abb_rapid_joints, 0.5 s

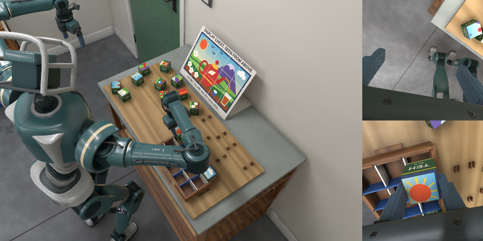R joints 99 65 -106 123 -98 87 -12, 387 -294 925, 6 -14 -99, 93 -34 11, 47. L joints -19 129 24 102 126 -83 24, 414 358 1104, 0 0 -100, 0 -100 0, 110. Torso joints 380. Base. Camera -205 -731 2011, 48 35 -81, 59 -81 0
T_ROB_R: MoveAbsJ [99.5,65.4,-105.9,122.9,-98.0,86.8,-11.7], vmax, fine, tool0;
T_ROB_R: g_MoveTo 46.9;
T_ROB_L: MoveAbsJ [-19.4,128.9,23.8,101.6,125.7,-82.7,24.1], vmax, fine, tool0;
T_ROB_L: g_MoveTo 110.0;
Set_torso [380.1];
Set_base [0.0,0.0,0.0];

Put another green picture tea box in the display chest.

T_ROB_R: MoveAbsJ [96.9,64.9,-106.9,122.5,-100.7,84.5,-10.9], vmax, fine, tool0;
T_ROB_R: g_MoveTo 42.9;
Set_base [-0.1,0.0,0.0];
